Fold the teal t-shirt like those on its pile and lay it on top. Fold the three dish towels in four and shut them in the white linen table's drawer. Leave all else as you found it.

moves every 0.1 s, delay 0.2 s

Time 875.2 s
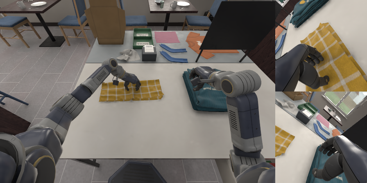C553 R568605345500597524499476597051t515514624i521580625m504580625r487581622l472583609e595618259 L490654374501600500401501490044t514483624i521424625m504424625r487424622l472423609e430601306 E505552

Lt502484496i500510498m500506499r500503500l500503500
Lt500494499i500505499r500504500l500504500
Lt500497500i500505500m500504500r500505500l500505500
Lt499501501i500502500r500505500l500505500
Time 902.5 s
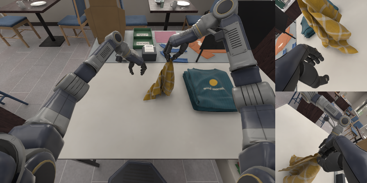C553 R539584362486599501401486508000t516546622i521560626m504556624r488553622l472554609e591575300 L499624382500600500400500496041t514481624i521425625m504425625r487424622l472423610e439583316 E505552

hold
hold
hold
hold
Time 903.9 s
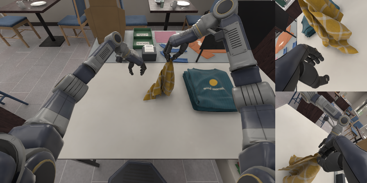C553 R539584362486599501401486508000t516546622i521560626m504556624r488553622l472554609e591575300 L498625382500600500400500492042t515482624i521425625m504425625r487424622l472422610e437584315 E505552

L493504490501485499500t500501500i500499500m500499500e479514488
L494505490500484499500t500502500i500499500m500499500l500499500e483514488
L496506491500484499500t500501500i500499500m500499500
L496506491501485499500t500502500r500499500l500498500
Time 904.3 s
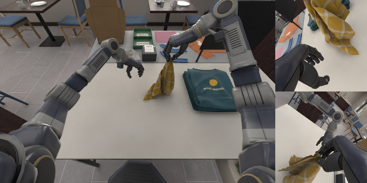C553 R539584362486599501401486508000t516546622i521560626m504556624r488553622l472554609e591576300 L495627378501600501404501471045t515483624i521423625m504423625r487422622l472421610e428590311 E505552

R500499499 L497506491500485499500t500501500i500499500m500499500
L498506491500484499500t500502500i500498500m500498500r500498500
L499507491500484499500t500501500
L499507491500485499500t500501500l500499500
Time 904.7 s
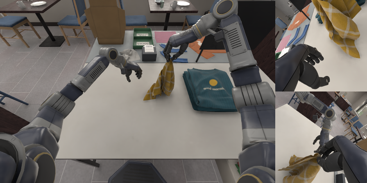C553 R539584362486599501401486508000t516546622i521560626m504556624r488553622l472554609e591575300 L494630375502600501414503449048t515485624i521422625m504422625r487422622l472419610e422597305 E505552

L500507491501485500500
L501508491501484500500t500501500i500499500r500499500
L503509491501484500500e500509493
L504509491501485500500m500499500l500499500
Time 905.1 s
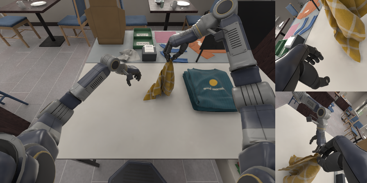C553 R539584362486599501401486508000t516546622i521560626m504556624r488553622l472554609e591575300 L494633372503600503426504432050t515486624i521421625m504420625r487420622l472418610e420603299 E505552

L505510492500485499500
L507511492500484499500t500501500i500499500r500499500
L509511491501484500500
L509511492501484500500m500499500l500499500
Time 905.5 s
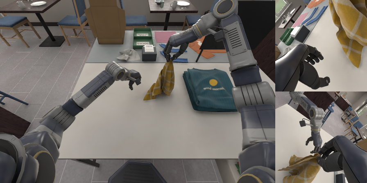C553 R539583362486599501401486508000t516546622i521560626m504556624r488553622l472554609e591575300 L496638368503600504447505415052t515486624i521420625m504420625r487420621l472417610e421608296 E505552

L510511492501485499500
L510512493501485499500
L509510494501488500500
L506507495500491500500
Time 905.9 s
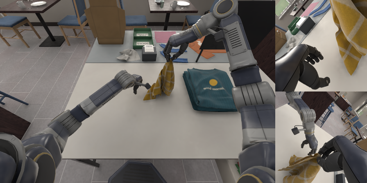C553 R539583362486599501401486508000t516546622i521560626m504556624r488553622l472554609e591575300 L499642365502600506466507406053t515487624i521419625m504419625r487419621l472416610e427613293 E505552

L503503497500495500500
hold
hold
hold
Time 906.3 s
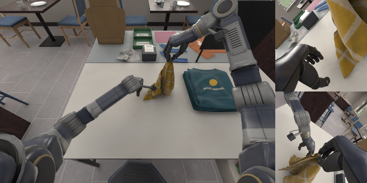C553 R539583362486599501401486508000t516546622i521560626m504556624r488553622l472554609e591575300 L502646364502600507480507402053t515487624i521419625m504419625r487419621l472416610e431615292 E505552

L505505498
L511509498e506498504
L514509498
L514506498
L516503497
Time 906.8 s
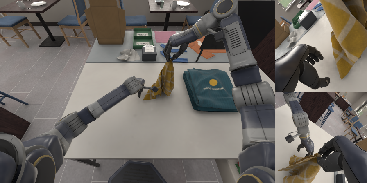C553 R539583362486599501401486508000t516546622i521560626m504556624r488553622l472554609e591575300 L505648363501600507480507402053t515487624i521419625m504419625r487419621l472416610e433615293 E505552

L518501498
L517500498
L514499498t500499500r500501500l500502500
L507499498t501494500i500503500m500502500
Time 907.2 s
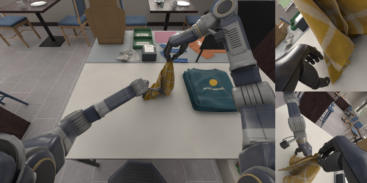C553 R539584362486599501401486508000t516546622i521560626m504556624r488553622l472554609e591575300 L512650363501600507480507402053t515487624i521419625m504419625r487419621l472416610e437614295 E505552

Lt500496500m500504500r500503500
L499500498t500496500m500502500r500503500l500503500
L499500497t501490498i500506499m500504499r500507500l500507500
Lt500499500i500501500m500501500l500505500
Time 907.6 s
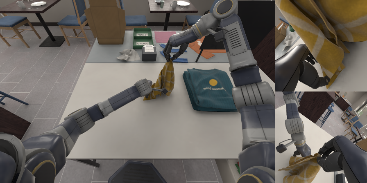C553 R539584362486599501401486508000t516546622i521560626m504556624r488553622l472554609e591575300 L516650363501600507480507402047t515483624i521421625m504420625r487420622l472418610e440613297 E505552

L500499498t500493499i500505500m500503500r500505500l500505499
L500499498t501487497i499508499m500505499r500504500l500504500
L500499497t501481495i499511498m500507498
Lt501484496i500510498m500507499r500504500l500504500
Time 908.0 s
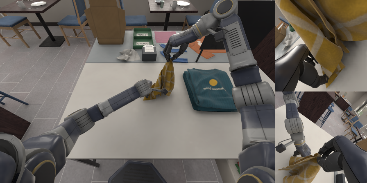C553 R539584362486599501401486508000t516546622i521560626m504556624r488553622l472554609e591575300 L516650362501600507480507402040t515478624i521425625m504423625r487427622l472425609e440614296 E505552

L499499498t501490498i500507499m500506500r500504500l501504500
Lt500494499i500505499m500505500r500505500l501504500
Lt500495499i500505499m500505499r500505500l500504500
L499500498t500496499i500505499m500505499r500505500l500505500
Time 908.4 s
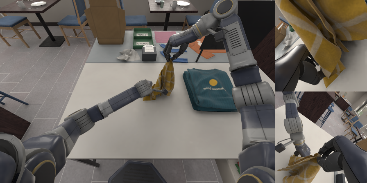C553 R539584362486599501401486508000t516546622i521560626m504556624r488553622l472554609e591575300 L516650361502600507480507402010t517459619i521437623m504432624r487431622l472430609e440614296 E505552

Lt500496500i500504500
Lt500496499i500504500m500503500r500503500l500504500
Li500505499m500503500r500503500l500503500
Lt500494498i500506498m500503500r500503500l500503500
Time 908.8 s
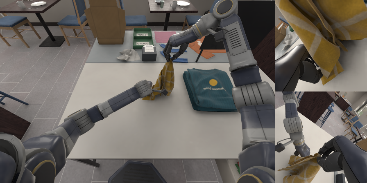C553 R539584362486599501401486508000t516546622i521560626m504556624r488553622l472554609e591575300 L516650361502600507480507402002t517456619i521441623m504438623r487437622l472435609e440614296 E505552

L499499498m500503500r500503500l500503500
Lt501493498i499507498
Lt501493497m500503499r500502500l500502500
Lt501492497
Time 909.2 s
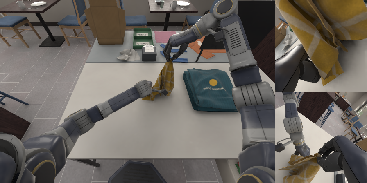C553 R539584362486599501401486508000t516546622i521560626m504556624r488553622l472554609e591575300 L516650361502600507480507402000t517455620i521441624m504440623r487441622l472439609e440614296 E505552

Li500508498m501503500r500502500l500501500
L500499498l500501500
Lt501491497i500509498
Li500509497m500503499r500501500l500502500
Lt500489496i500510497m500504499r500502500
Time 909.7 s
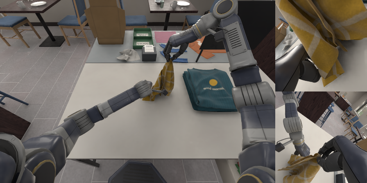C553 R539584362486599501401486508000t516546622i521560626m504556624r488553622l472554609e591575300 L516650360502600507480507402000t517456621i521441624m505442624r487444622l472441609e440614296 E505552

Ll500502500
hold
Lt500488495i499511496m500504498r500501500
L499499499l500501500
R500499498 L495496500500501500500
R500499496 L489491502501502500500
R500499495 L484485504502502499500e486497500
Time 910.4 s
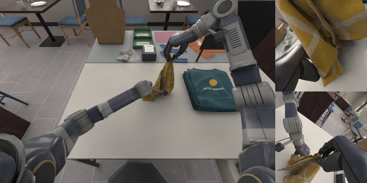C553 R539584362486599501401486508000t516546622i521560626m504556624r488553622l472554609e591575300 L516650360501600507480507402000t517456621i521441625m504443624r487446622l472444609e440614296 E505552

R500499494 L481482505502503499500
R500499493500499500500 L479480506502503500500
R501500493 L479479506502503499500m500504499
R501500493 L480479507502504499500
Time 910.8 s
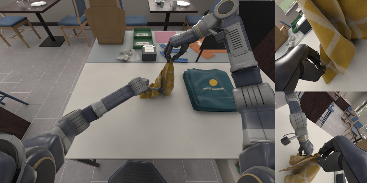C553 R539584361486599501401486508000t516546622i521560626m504556624r488553622l472554609e592576300 L510644362502600509476510403000t517456621i521441625m504443624r487446622l472444609e434614295 E505552

R501499493500499500500 L481479507502504500500
R501499493 L483478507502503500500i499512496r500501500
R501499492 L483478508503503499500e486492503
R501499492 L484478508503504499500
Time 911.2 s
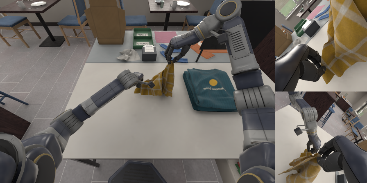C553 R540584358486599501401486507000t516546622i521560626m504556624r488553622l472554609e593578299 L501635366504599512471513405000t517456621i521441625m504443625r487446622l472444609e428612294 E505552

R501499492500499500500 L484478509503504499500t500487495m500504498l500501500
R501499491 L485477510503504498500
R501499491500499500500 L485477510503504498500
R500499491 L486477510503504499500i499513496m501504499r500501500
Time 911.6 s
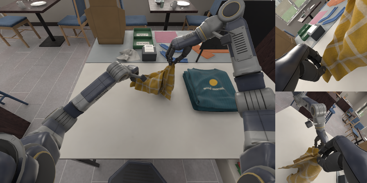C553 R540583355486599501401486506000t516546622i521560626m504556624r488553622l472554609e594579297 L494626370506599516466517407000t517456622i521441625m504444625r487447622l472445609e422609295 E505552

R500498491500499500500 L486476510503503499500t501487494
R501498491e504500497 L486476510502503499500l501501500
R501498491e505499497 L487476511503504499500t501486494r500501500
R501498491500499500500 L487476511503504499500m500501500
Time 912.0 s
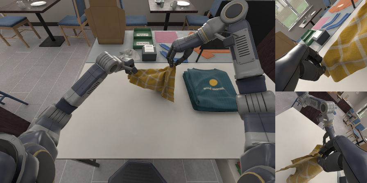C553 R541583352486599501401486505000t516546622i521560626m504556624r488553622l472554609e595580296 L489617374508598520462521410000t516455622i521441626m504448623r487448622l472445609e418605296 E505552

R500498491 L488476510503504498500i500514495l500501500e492486505
R500498491500499500500 L488476510503504498500
R500498491 L488476510503504498500r500501500
R500497490500499500500 L489476510503504498500m500501499
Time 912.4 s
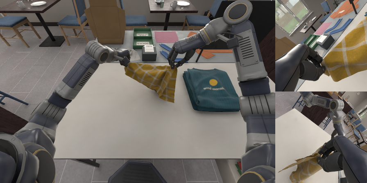C553 R541583348486599501401486503000t516546622i521560626m504556624r488553622l472554609e597581294 L483605380512596523457526414000t516455622i521441626m505448623r487449622l473446609e414599298 E505552

R500497490e505497498 L489475510503504499500
R500497491500498500500e508494496 L489475509503504499500
R500496491e506495497 L489475509503504498500
R500496490e504498497 L490474510503505498500
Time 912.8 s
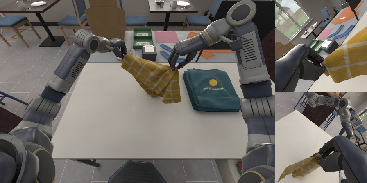C553 R541582345486599501401486502000t516546622i521560626m504556624r488553622l472554609e599581293 L478594385516595527452531418000t516454622i522441626m505448623r487449622l472447609e412594301 E505552

R500496490499499500500i500487495e503499498 L491475509503505498500
R500497492 L493479507503503498500
R500498494500499500500 L495486505502502499500
L497492502
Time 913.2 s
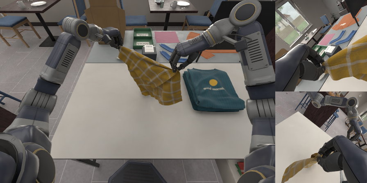C553 R542580341486599500401486500000t516547621i521560626m504553623r488553622l472554609e602580291 L473583390520593529447536423000t516454622i522441626m505449623r487450622l472447609e410588303 E505552

R500499498
hold
hold
hold
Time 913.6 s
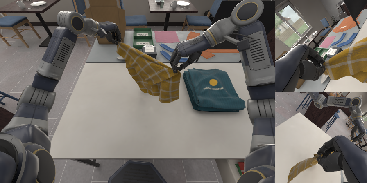C553 R541580340486599500401486499000t515548621i522559626m504553623r488553622l472554609e602580291 L472579392522593531446538425000t515454622i522441626m505449623r487450622l472447609e410586304 E505552

hold
hold
hold
hold
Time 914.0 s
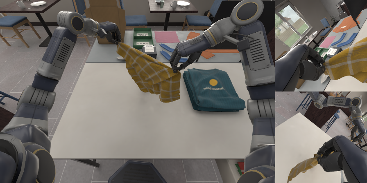C553 R541580340486599500401486499000t515548621i522559626m504553623r488553622l472554609e602580291 L472579392522593531446538425000t515454622i522441626m505449623r487450622l472447609e410586304 E505552

hold
hold
hold
hold
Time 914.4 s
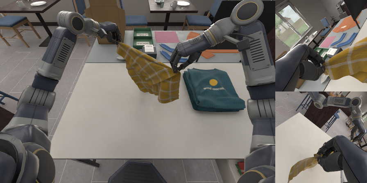C553 R541580340486599500401486499000t515548621i522559626m504553623r488553622l472554609e602580291 L472579392522593531446538425000t515454622i522441626m505449623r487450622l472447609e410586304 E505552

hold
hold
hold
hold
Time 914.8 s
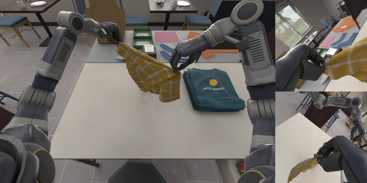C553 R541580340486599500401486499000t515548621i522559626m504553623r488553622l472554609e602580291 L472579392522593531446538425000t515454622i522441626m505449623r487450622l472447609e410586304 E505552

hold
hold
hold
hold
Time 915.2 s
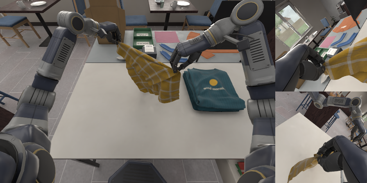C553 R541580340486599500401486499000t515548621i522559626m504553623r488553622l472554609e602580291 L472579392522593531446538425000t515454622i522441626m505449623r487450622l472447609e410586304 E505552

hold
hold
hold
hold
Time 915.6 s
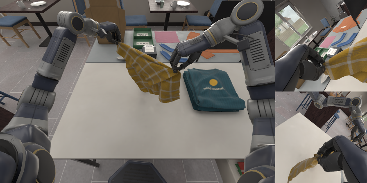C553 R541580340486599500401486499000t515548621i522559626m504553623r488553622l472554609e602580291 L472579392522593531446538425000t515454622i522441626m505449623r487450622l472447609e410586304 E505552

R499504497 L498504497
R497509495 L497509495
R495515492500499499500 L495515493
R494519491500499498500 L494519491
R493521490500499498500 L494521490e495514487
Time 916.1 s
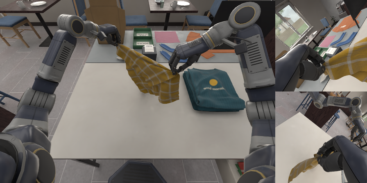C553 R540582339486599500401486499000t515548621i522559626m504552623r488553622l472554609e602582290 L471582390522593531446538425000t515454622i522441626m505449623r487450622l472447609e410588303 E505552

R493520490500499498500 L493520490
R493520490500499498500 L493520490499500500500
R492520489500499498500 L493520490498500501500
R492520489500499498500 L493520489498501502500
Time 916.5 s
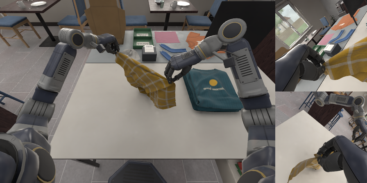C553 R538592335490599499401490497000t515548621i522559626m504552623r488553622l472554609e601588288 L468592387522593531446538425000t515454622i522441626m505449623r487450622l472447609e408595297 E505552

R492520489500499498500 L492520489498501502500
R492519488500499497500e500510493 L492519489498501501500
R491519487e500509493 L491518489498500501500
R491518487501500498500 L491518488498500502500
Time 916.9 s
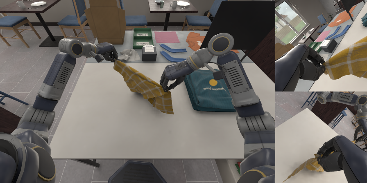C553 R534601330493600499400493496000t515548621i522559626m504552623r488553622l472554609e600595284 L465601382520594528445534424000t515454622i522441626m505449623r487450622l472447609e407601292 E505552

R491518487501499498500 L491517487498500502500
R490517487500499498500 L490517487498501501500
R490516486 L490517487498501501500
R490516486500500499500 L490516486e497508486
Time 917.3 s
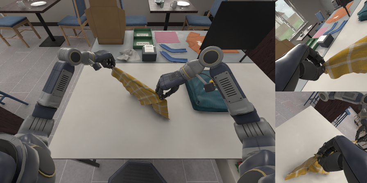C553 R530610325496600500400496495000t515548621i522559626m504552623r488553622l472554609e600599281 L461609377518595525444531423000t515454622i522441626m505449623r487450622l472447609e406606286 E505552

R490516485500499499500 L490515486499500501500
R489516484500499498500 L489515485499500501500
R489515485 L489516485498500501500
R489515485500500499500 L489515485498501501500
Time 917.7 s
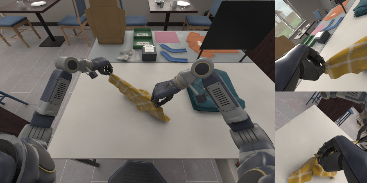C553 R525617319498600500400498494000t515548621i522559626m504552623r488553622l472554609e598604278 L457617371517596523443528423000t515454622i522441626m505449623r487450622l472447609e405610279 E505552

R489515484500499499500 L489515485
R489515484500499498500 L489515485499500501500
R489515485 L489515485498500502500
R489515485500500499500e497507492 L489515486
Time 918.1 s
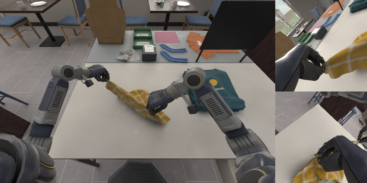C553 R520624313501600500400501493000t515548621i522559626m504552623r488553622l472554609e596609274 L452624365516596521442526423000t515454622i522441626m505449623r487450622l472447609e406615271 E505552

R489515485500500499500 L489515486499500501500
R490515484501499498500 L489515485498500501500
R489515484 L489514485498501501500
R489515485500499499500 L489514485499501501500
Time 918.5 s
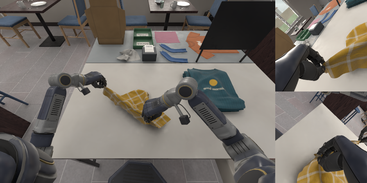C553 R515631307503600500400503493000t515548621i522559626m504552623r488553622l472554609e594613271 L447631359514597519442523422000t515454622i522441626m505449623r487450622l472447609e408620263 E505552

R489515485 L489515485499500501500e504506485
R489515484500500499500 L489515485498500501500
R489514484500500498500 L489514485
R489514484500499498500 L489514485499500501500
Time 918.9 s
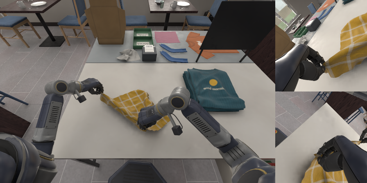C553 R511638300505600500400504492000t515548621i522559626m504552623r488553622l472554609e591617267 L442638352513598517441521422000t515454622i522441626m505449623r487450622l472447609e411623256 E505552

R489514484 L489513485499500502500
R491511487500499499500 L491511488498501502500
R494508491 L494508491
R497504495 L497504495
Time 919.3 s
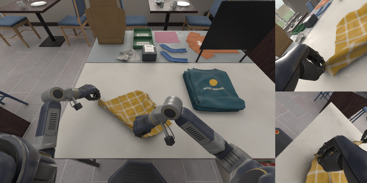C553 R506644294507600500401507491000t515548621i522559626m504552623r488553622l472554609e588621263 L437644346511598515440519422000t515454622i522441626m505449623r487450622l472447609e416626249 E505552

R500501498
hold
hold
hold
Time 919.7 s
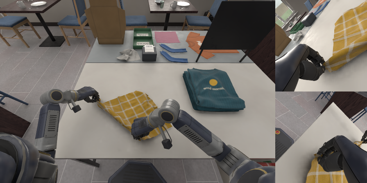C553 R504646292508600500401508490000t515548621i522559626m504552623r488553622l472554609e587622262 L436646345511598514440518422000t515454622i522441626m505449623r487450622l472447609e417627247 E505552

Lt501493497i499511496m500499501r500498500l500498500
L500499499499500501500t500504501i499504498m500495502r500493500l500494500
Lt500511502i499499499m499492502r500492500l499492500
L500499500t500516503i499495499m499489502r501492500l500493500
L500499500499500501500t500512502i499496500r500495500l500495500
Lt500511501i499492500m500486502r500491500l500492500
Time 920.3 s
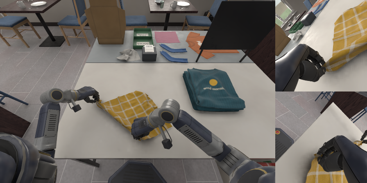C553 R504646292508600500401507490000t515548621i522559626m504552623r488553622l472554609e587622262 L436646344510599513439516422003t515460623i521440625m504444624r487443622l472441609e416626248 E505552

L501498499t500504500i499496499m500490501r500494500l500494500
L501495500499501501500t500507500i499492499m500485500r500491500l500491500
L502490502498503502500t500503500i500497499m500490500r500496500l500495500
L506478504498505502500t500508500i500493499m501486500r500492500l500492500
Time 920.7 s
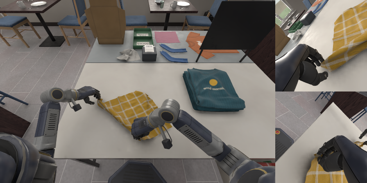C553 R504646292508600500401508490000t515548621i522559626m504552623r488553622l472554609e587622262 L436646345509599512439515422025t515472624i521431626m504433625r487435622l472433609e415626248 E505552

L509469506497507502500
L514477507497509502500t500507500i499496499m501489500r500493500l500494500
L518491507498509502500t500506500i499497499m500491500r500495500l500494500
L525499506499509501500i499499500m500493501r500496500e494490519
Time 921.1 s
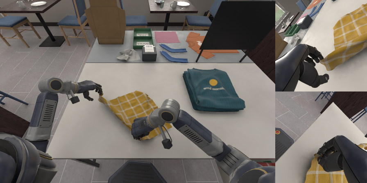C553 R504646293508600500401508490000t515548621i522559626m504552623r488553622l472554609e587622262 L439636347506600507432509427044t515480624i522420625m504420624r488426622l472424610e407621256 E505552

L531502506499510501500t500504500i499499500m500494501r500496500l501496500
L535504506499510502500i499501501m500497501
L537505506499510502500t500504500i499499500r500496500l500497500
L536506504500510501500i500500501m500503500
